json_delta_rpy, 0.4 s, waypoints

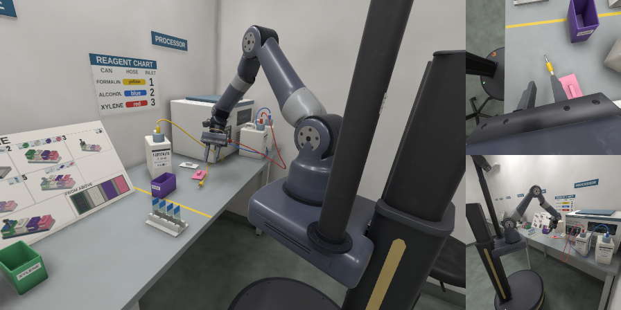R 497 36 102, -24 44 -86, 85 53 3, 32. Base. Camera -163 557 447, 66 -66 -35, -69 -72 5

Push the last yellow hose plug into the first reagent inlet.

{"arm": {"position": {"x": 16.4, "y": 25.5, "z": -31.2}, "rotation": {"roll": -1.2, "pitch": 1.0, "yaw": 7.4}}, "base": {"forward": -0.1, "left": 0.0, "turn_left": 0.0}}
